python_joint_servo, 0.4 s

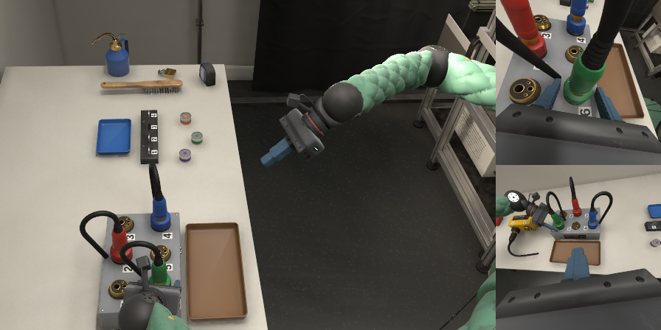R joints 82 0 -75 102 -123 63 35, 628 430 312, 29 71 -64, 93 -38 0, 0. L joints 90 98 -105 95 -42 49 -74, 632 730 101, 53 -56 -64, -72 -69 0, 64. Torso joints 651. Camera 46 1106 1183, 49 -51 -71, -67 -74 8
right.servo_j([1.431, -0.001, -1.309, 1.778, -2.146, 1.103, 0.608])
right.gripper.move(0.000)
left.servo_j([1.577, 1.706, -1.832, 1.666, -0.735, 0.851, -1.285])
left.gripper.move(0.064)
torso.move(0.651)

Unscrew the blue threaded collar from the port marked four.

right.servo_j([1.432, 0.000, -1.308, 1.780, -2.146, 1.104, 0.609])
left.servo_j([1.555, 1.863, -1.774, 1.780, -0.798, 0.832, -1.190])
left.gripper.move(0.059)
